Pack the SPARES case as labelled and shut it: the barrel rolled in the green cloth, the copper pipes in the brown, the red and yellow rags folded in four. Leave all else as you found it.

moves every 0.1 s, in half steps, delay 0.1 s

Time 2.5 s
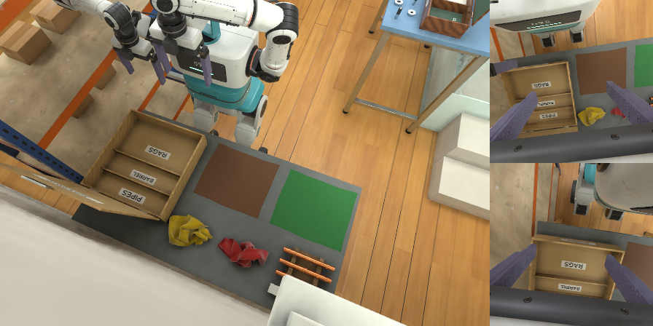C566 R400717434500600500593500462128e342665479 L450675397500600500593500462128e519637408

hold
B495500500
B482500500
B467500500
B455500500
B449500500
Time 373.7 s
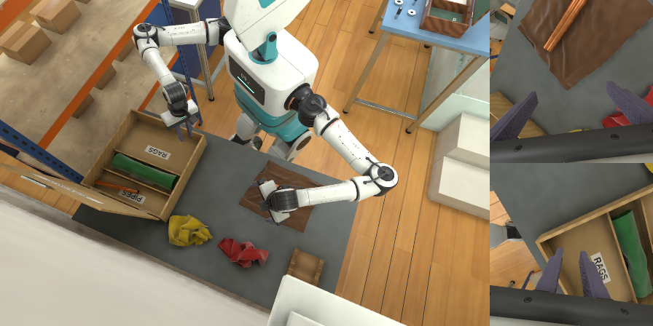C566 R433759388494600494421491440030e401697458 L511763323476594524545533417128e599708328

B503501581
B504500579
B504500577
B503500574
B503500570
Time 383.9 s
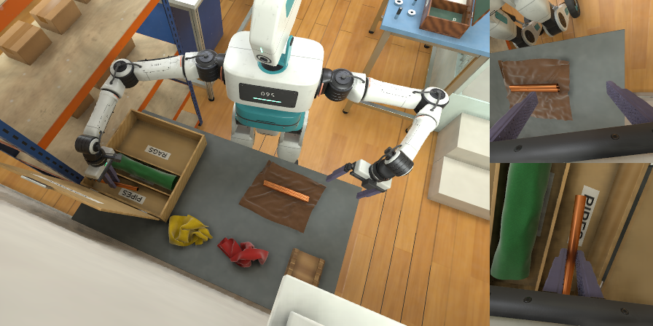C566 R356783349496598483476483404018e381710432 L585763338466594504587533462128e652708395

R524454503500506500500
R524456503500506500500
R524458503500504500500
R528460502502504499500
R545470498502506499500
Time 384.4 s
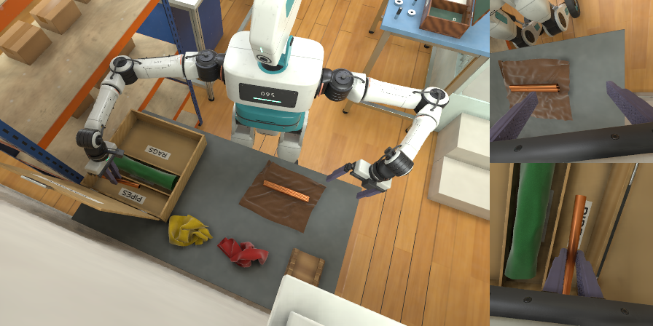C566 R362772350495598483472482406018e381708435 L585763338466594504587533462128e652708395

R561482493503504500500
R569486493504504499500
R571486494503504498500e503492483
R571488494503504498500e503488483
R571488494503504498500
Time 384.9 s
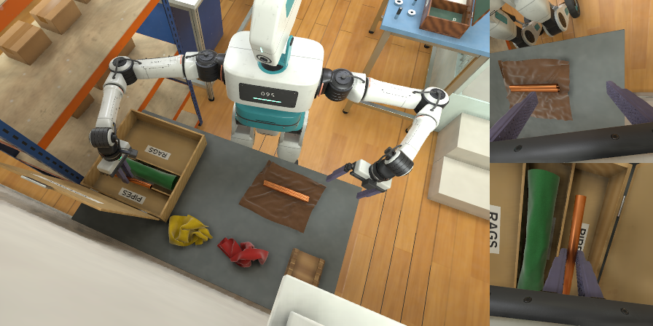C566 R378766349494599486467485407018e381707433 L585763338466594504587533462128e652708395

R575494491
R578500489502502499500
R578502489504502499500
R580502488503500498500
R580502488
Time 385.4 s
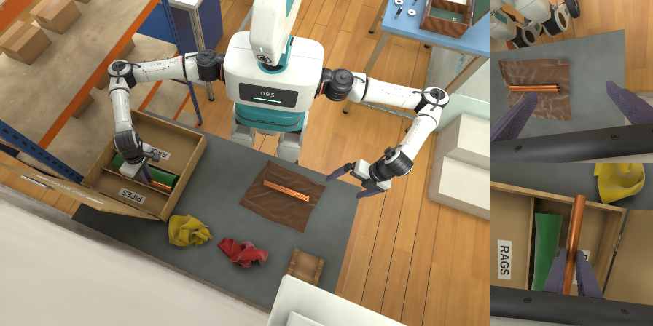C566 R399765346494599489465487407018e382706425 L585763338466594504587533462128e652708395

R578502489503500498500
R578502489
R580504488e519490450
R580502488502500499500
R578500489503500498500
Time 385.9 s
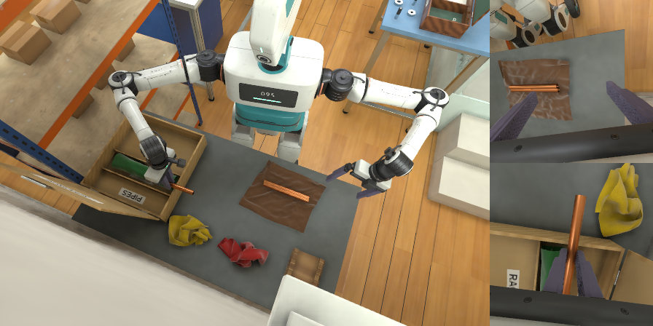C566 R421766342495599491465490407018e386705413 L585763338466594504587533462128e652708395

R579502491
R581502489502502499500
R580502488502502499500
R580504488503500498500
R583510493
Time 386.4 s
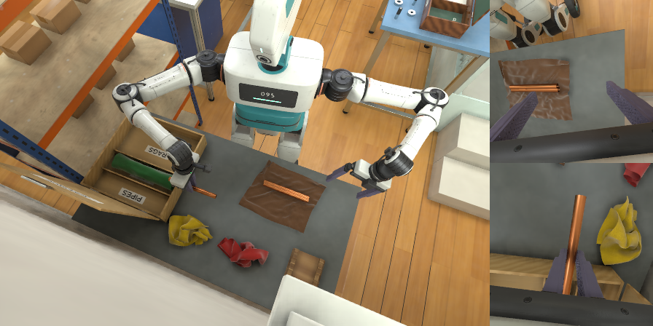C566 R443766339496600493463492407018e393703398 L585763338466594504587533462128e652709395

R585514496500500497500
R588518496502502496500e546500450
R588518496503502498500 Le500498500
R589518498
R590518500502500499500
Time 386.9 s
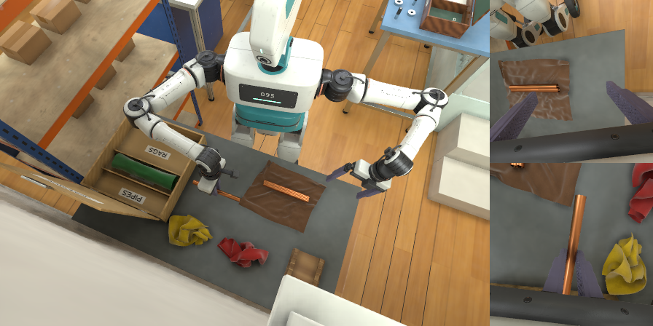C566 R466770337498600496463496407018e406703383 L585763338466594504587533462128e652709395

R588520499503500498500
R586518498503502498500
R588518499
R589518498500500497500
R589518498502500496500
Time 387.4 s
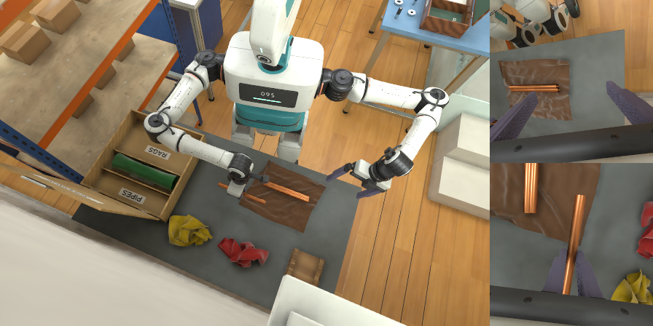C566 R491775337498600499461498408018e424706370 L585763338466594504587533462128e652708395

R585518499
R573520500
R560520499500500500500
R554520501
R553520502
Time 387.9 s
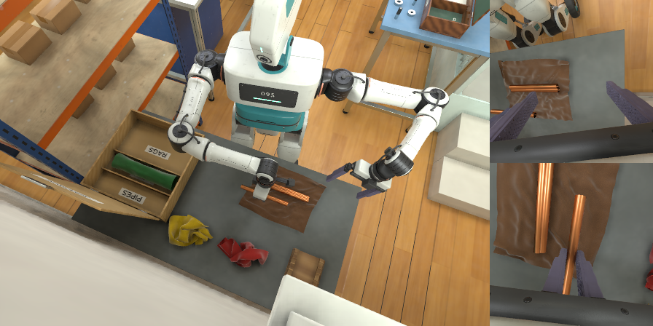C566 R512781336499600501461500408018e443710363 L585763338466594504587533462128e652708395

R552520500
R553520499
R554520501
R550518501
R530510501
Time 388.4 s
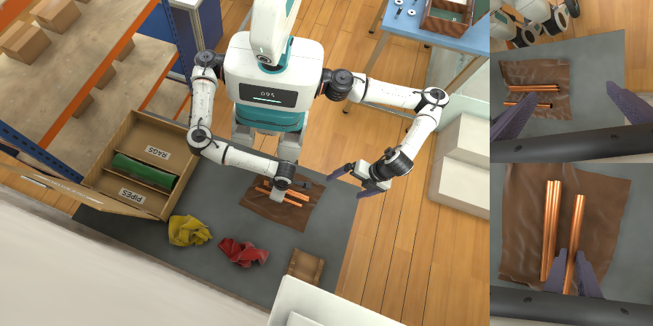C566 R527787336499600501461501408018e457713362 L585763338466594504587533462128e652708395

hold
hold
hold
R500508500499500498500
R500516500
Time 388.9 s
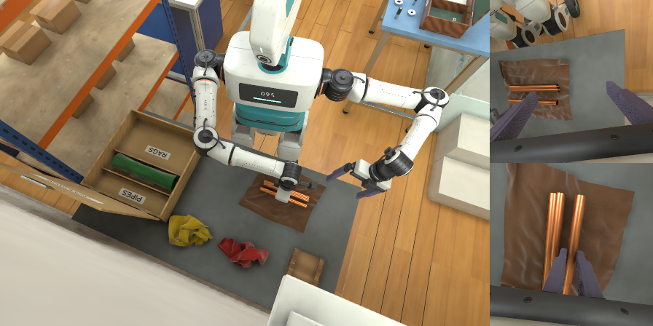C566 R530788336499600500461500408018e461714362 L585763338466594504587533462128e652708395

R500520500
R500520500
R500520500
R500518500499502498506
R500510500
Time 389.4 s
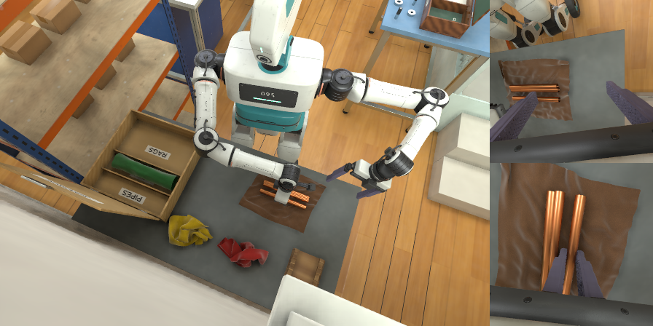C566 R530793336500600500461500408018e461717362 L585763338466594504587533462128e652708395

R500502500500500500500
hold
hold
hold
hold
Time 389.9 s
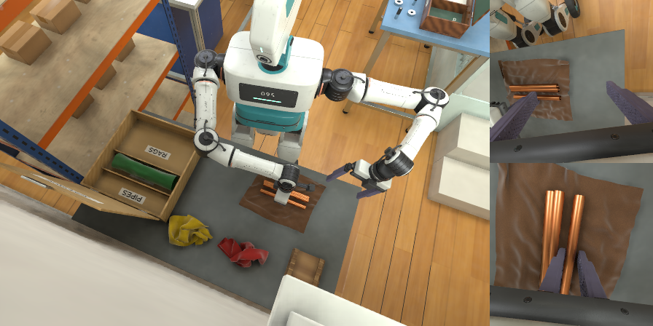C566 R531795336500600500461500408024e460717362 L585763338466594504587533462128e652708395

hold
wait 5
R500490500
R500480500
R500474500
R501476502500500500540
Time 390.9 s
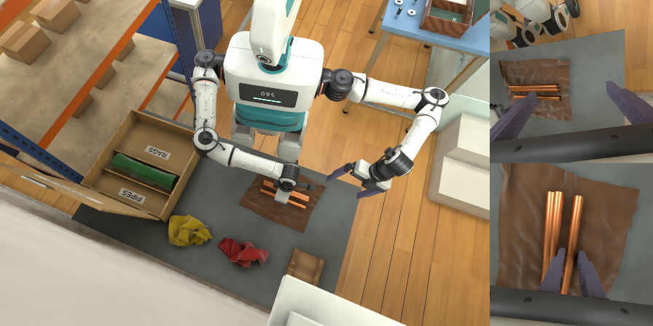C566 R531792336500600500461500408024e460716362 L585763338466594504587533462128e652708395

R502486506500500500540
R503494510500500500540
R505498514500500500540
R505498514500500500540
R505500514500500500540
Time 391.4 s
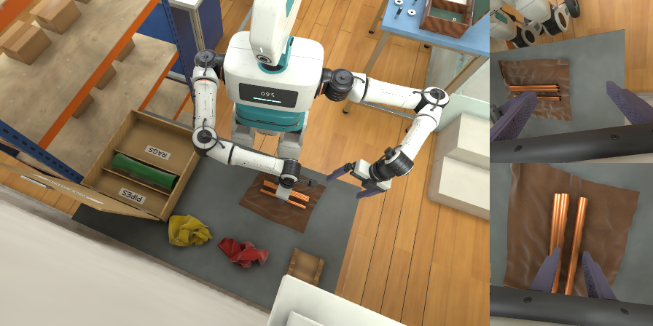C566 R531789339501600500461500408051e460714362 L585763338466594504587533462128e652708395

R505500511500500500522
R503500508
hold
hold
hold
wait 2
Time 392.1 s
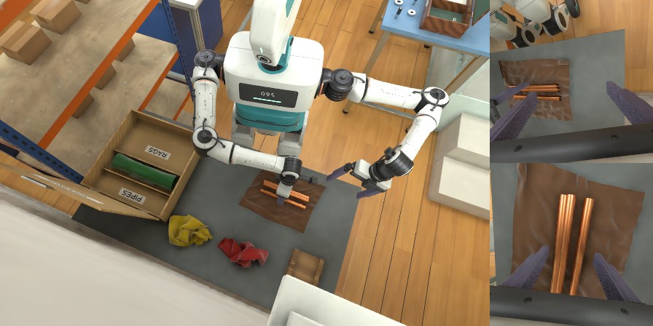C566 R532789341501600499461500408084e460714362 L585763338466594504587533462128e652708395

R501510502
R501522502501500502500
R501528502
R501526502501498502497
R501516502500500500496
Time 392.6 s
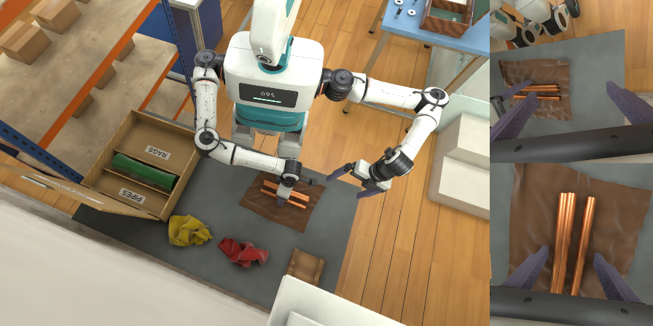C566 R532793341500600500461500408084e461716362 L585763338466594504587533462128e652708395

R501504502
R501500502500500500500
R501500502500500500497
R501500504
R501500504500500500497
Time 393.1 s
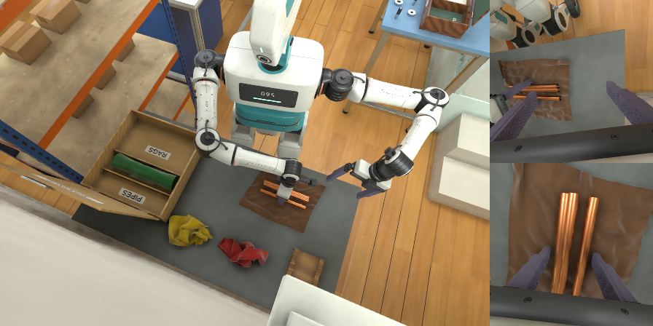C566 R533795342500600500461500408077e462717362 L585763338466594504587533462128e652708395

R502500503
R502500503500500500497
R501500504
R501500504500500500497
hold
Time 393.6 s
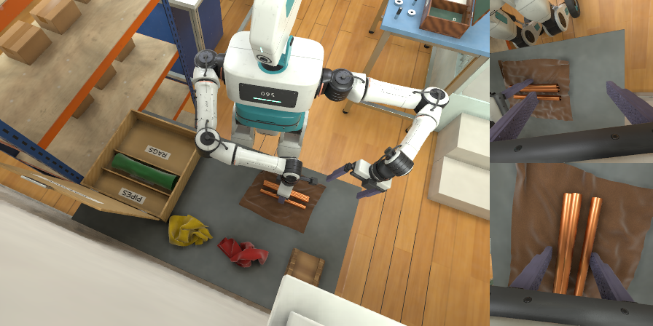C566 R533795343500600500461500408068e462717362 L585763338466594504587533462128e652708395

R502500503500500500497
R502500503
R501500504500500500497
hold
R500500500500500500497
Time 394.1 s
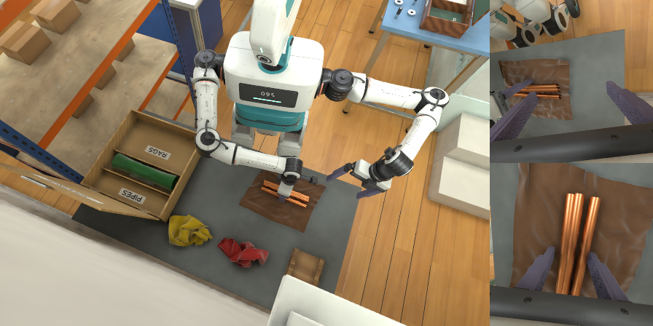C566 R534795344500600500461500408062e462717362 L585763338466594504587533462128e652708395

hold
hold
hold
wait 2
R500496500
R500484500500500500497
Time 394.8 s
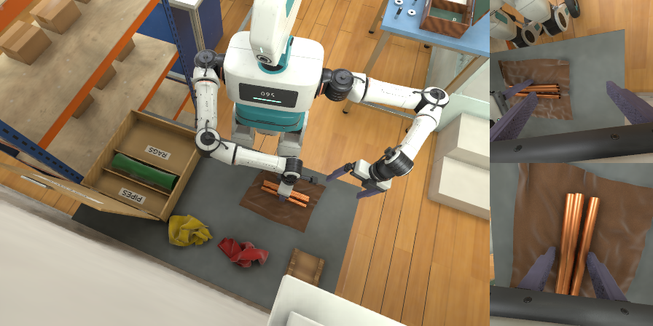C566 R534795343500600500461500408059e462717362 L585763338466594504587533462128e652708395

R500472500500500500496
R500468500
R500468500
R500480500
hold
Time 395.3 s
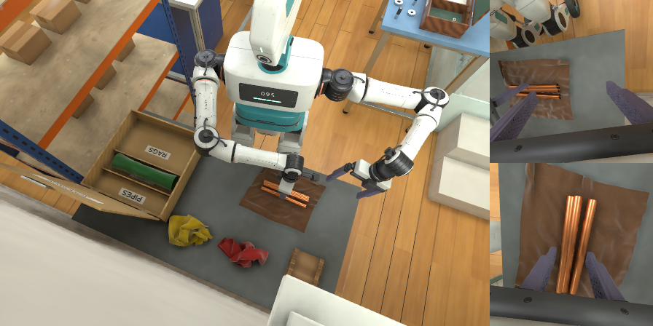C566 R534787343500600500461500408055e461714362 L585763338466594504587533462128e652708395

hold
R495496511502484499500 L498506504500500497488
R488492521502470499500 L495512506500500493475
R485490523502466499500 L495516506500500493500
R486490522502466499500 L496516508501500492469
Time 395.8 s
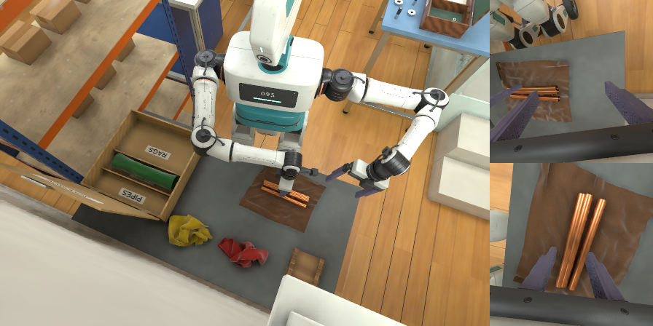C566 R532786346500600501475501403055e459713362 L585765339469595504588530462111e652708395

R487492524502464499500 L496516508501500492500
R486492525502464499500 L495516506499500491487
R485492523502466499500 L495514506500500493500
R485490523502466499500 L496514508501500492488
R486490522503466500500 L496516508501500492500
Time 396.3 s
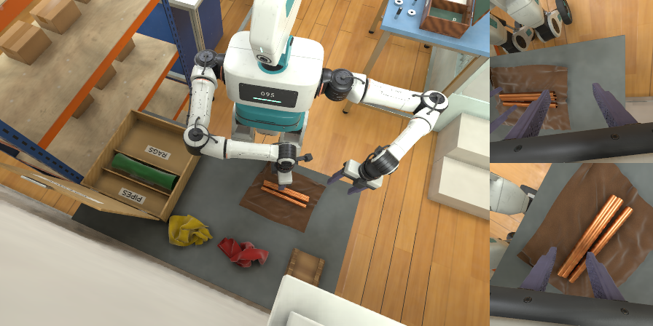C566 R528783353501600502508502400055e453712362 L583769341476597505590524463069e651709392

R487492524503466500500 L496516508500500493488
R486492525502466499500 L496514508500500493500
R486492525502466499487 L493514507501500492488
R486498525502466499500 L495516506501500492500
R489506525502466499500 L495516506500500493500
